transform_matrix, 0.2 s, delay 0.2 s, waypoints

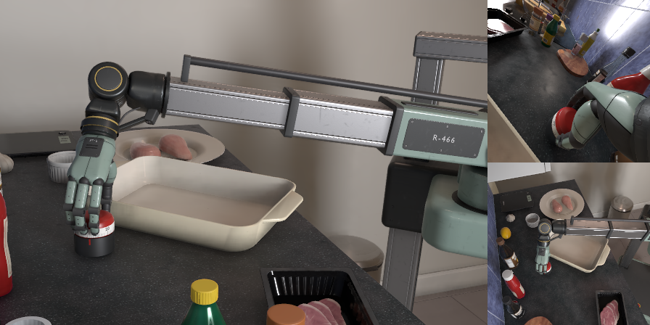R 519 -634 60, 1 -1 -100, 97 25 0, 58, tips 16 11 124, 21 83 125, 3 86 125, -13 80 121. Camera 1345 -78 492, -89 -32 -32, -35 93 4
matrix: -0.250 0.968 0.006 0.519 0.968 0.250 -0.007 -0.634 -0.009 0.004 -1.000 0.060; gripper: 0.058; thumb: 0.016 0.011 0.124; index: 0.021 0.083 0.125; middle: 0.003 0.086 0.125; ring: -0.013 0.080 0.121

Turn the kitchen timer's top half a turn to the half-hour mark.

matrix: 0.312 0.950 -0.001 0.522 0.950 -0.312 -0.002 -0.633 -0.002 0.000 -1.000 0.048; gripper: 0.044; thumb: 0.019 0.054 0.113; index: 0.020 0.059 0.121; middle: 0.004 0.070 0.123; ring: -0.013 0.075 0.121
